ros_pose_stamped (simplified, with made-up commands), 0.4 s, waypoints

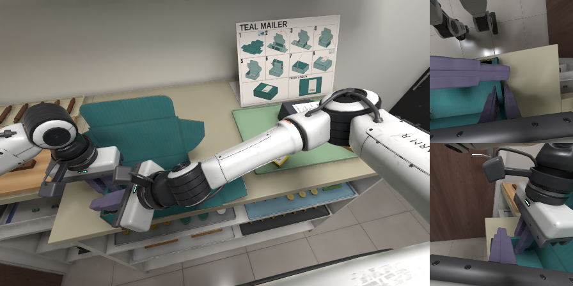R 364 209 924, 23 83 -50, 96 -26 1, 0. L 420 203 864, 1 0 -100, 2 100 0, 14. Base. Head -12 50. Camera 142 -17 1345, 63 -13 -76, -21 -98 0
right_pose: {position: {x: 0.3637, y: 0.2087, z: 0.9239}, orientation: {x: -0.687, y: -0.530, z: -0.399, w: 0.297}}
right_gripper: {position: 0.0000}
left_pose: {position: {x: 0.4202, y: 0.2031, z: 0.8641}, orientation: {x: 0.008, y: 1.000, z: -0.001, w: 0.003}}
left_gripper: {position: 0.0140}
base: {forward: 0.0000, left: 0.0000, turn_left: 0.000}
head: {pan: -0.207, tilt: 0.873}

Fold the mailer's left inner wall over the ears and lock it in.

right_pose: {position: {x: 0.3661, y: 0.1996, z: 0.9206}, orientation: {x: -0.710, y: -0.531, z: -0.370, w: 0.277}}
left_pose: {position: {x: 0.4226, y: 0.2046, z: 0.8621}, orientation: {x: 0.008, y: 1.000, z: -0.001, w: 0.003}}
left_gripper: {position: 0.0090}
head: {pan: -0.205, tilt: 0.872}
